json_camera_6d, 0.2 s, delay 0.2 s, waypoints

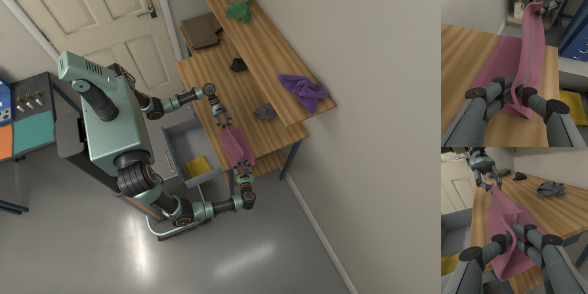R 116 84 1360, -6 -71 70, 100 -5 2, 0, tips 0 -8 146, 12 5 148, -12 4 147. L 35 -116 1462, 42 85 31, -84 50 -23, 0, tips 0 8 146, 12 -5 148, -12 -4 147. Base. Camera 2148, -6 -44 -90
{"right": {"position": [0.116, 0.084, 1.360], "rotation": [-0.020, -0.702, -0.712, 0.998, -0.054, 0.025], "gripper": 0.000, "thumb": [0.000, -0.008, 0.146], "index": [0.012, 0.005, 0.148], "middle": [-0.012, 0.004, 0.147]}, "left": {"position": [0.035, -0.116, 1.462], "rotation": [0.347, 0.167, -0.923, -0.839, 0.495, -0.226], "gripper": 0.000, "thumb": [0.000, 0.008, 0.146], "index": [0.012, -0.005, 0.148], "middle": [-0.012, -0.004, 0.147]}, "base": [0.000, 0.000, 0.000]}

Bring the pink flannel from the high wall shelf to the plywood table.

{"right": {"position": [0.132, 0.086, 1.375], "rotation": [0.002, -0.744, -0.668, 0.999, -0.026, 0.033], "gripper": 0.000, "thumb": [0.000, 0.015, 0.133], "index": [0.012, -0.017, 0.137], "middle": [-0.012, -0.013, 0.137]}, "left": {"position": [0.055, -0.115, 1.476], "rotation": [0.381, 0.151, -0.912, -0.830, 0.491, -0.266], "gripper": 0.001, "thumb": [0.000, -0.016, 0.132], "index": [0.012, 0.016, 0.137], "middle": [-0.012, 0.013, 0.137]}, "base": [0.000, 0.001, 0.000]}
